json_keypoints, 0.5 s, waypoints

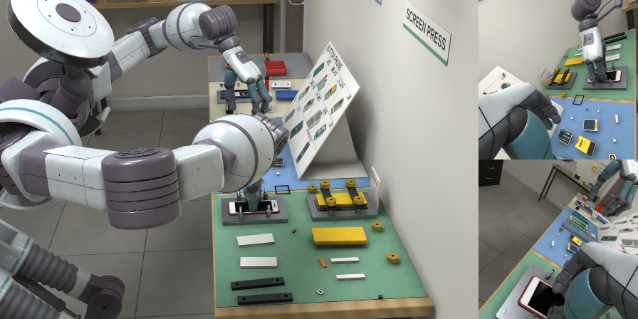R 590 -53 39, 0 -1 -100, -7 100 -1, 24, tips 21 36 154, 30 80 155, 6 80 154. L 571 240 162, 0 0 -100, -75 66 0, 69, tips 21 -13 153, 30 -103 155, 6 -103 154. Camera 593 -1418 838, -2 89 -45, 100 1 -2
{"right": {"points": [590.4, -51.8, 158.8, 591.5, -74.5, 39.0, 588.7, -31.1, 38.6], "thumb": [21.3, 36.1, 153.6], "index": [29.6, 79.8, 154.7], "middle": [5.7, 80.3, 154.3]}, "left": {"points": [571.1, 239.7, 282.4, 537.4, 269.2, 162.4, 604.2, 209.9, 162.4], "thumb": [21.3, -13.3, 153.2], "index": [29.7, -103.3, 154.7], "middle": [6.0, -102.8, 154.4]}}

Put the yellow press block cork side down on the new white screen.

{"right": {"points": [593.3, -89.2, 239.0, 592.5, -112.2, 119.1, 593.9, -67.1, 119.0], "thumb": [21.5, 34.9, 153.0], "index": [29.7, 81.2, 155.3], "middle": [5.6, 80.9, 154.4]}, "left": {"points": [626.3, 132.6, 266.5, 598.8, 168.6, 146.6, 651.9, 96.4, 146.3], "thumb": [21.4, -13.2, 153.3], "index": [29.7, -103.5, 154.7], "middle": [6.0, -103.0, 154.5]}}
